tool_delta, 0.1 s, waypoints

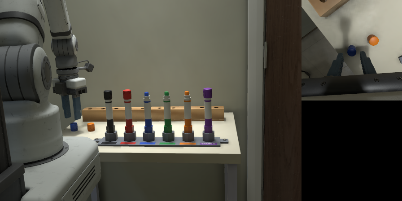R -271 300 1149, 1 100 -1, 80 -1 -60, 37. Base. Camera 353, -1 23 97, 100 5 0

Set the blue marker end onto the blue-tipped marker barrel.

R500501526501500501500 B500500500
